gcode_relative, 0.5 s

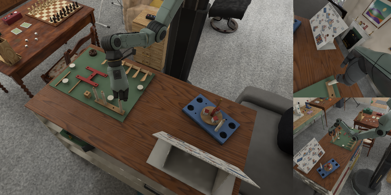R 758 -106 1079, -1 0 -100, 82 57 0, 16, tips 20 32 149, 20 81 150, 8 53 89, -13 49 79. Base. Camera 1226 194 1851, -53 -20 -82, -38 92 2

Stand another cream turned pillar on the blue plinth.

G91 G1 X6.6 Y-24.7 Z-19.9
